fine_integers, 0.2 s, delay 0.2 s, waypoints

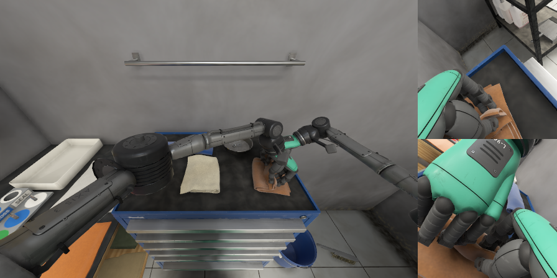R 497 -250 151, -7 27 -96, 6 96 27, 13, tips 16 30 125, 20 56 127, 4 60 126, -14 59 123, -30 62 111. L 403 -241 153, -7 16 -98, 8 98 15, 12, tips 14 -32 124, 21 -58 127, 4 -60 126, -13 -56 122, -30 -60 111. Base. Head 0 36. Camera 100 0 581, 79 0 -61, 0 -100 0
49710,-25032,15051,-814,-30370,-4176,1319,1596,3021,12463,2045,5633,12723,395,6046,12592,-1393,5934,12314,-2996,6173,11116,40279,-24141,15343,-1140,-30561,-2408,1154,1400,-3233,12427,2075,-5767,12701,393,-6006,12597,-1331,-5614,12220,-3034,-6045,11120,0,0,0,-11,6294

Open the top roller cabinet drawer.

49609,-25428,15062,-827,-30297,-4078,5217,1538,1271,12393,2070,7923,12483,395,7946,12492,-1254,7947,12190,-2781,8118,10988,40163,-24657,15299,-1145,-30571,-2282,5102,1484,-1317,12438,2075,-8067,12501,393,-7906,12497,-1187,-7949,12170,-2757,-8133,10904,-63,0,3,-31,6291
